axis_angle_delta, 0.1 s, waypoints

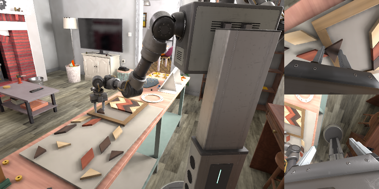R 315 -26 550, 0 0 -100, 0 -100 0, 110. L 367 603 66, 0 0 -100, 39 -92 0, 43. Base. Camera -700 415 621, 92 -9 -38, -9 -100 4

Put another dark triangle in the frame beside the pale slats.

right position: 0.0 0.0 0.0; rotation: 0.49 0.72 0.49 0.1
left position: 9.4 -2.2 -0.3; rotation: -0.01 0.00 -1.00 5.9; gripper: 3.8
base: 0.0 0.0 0.0
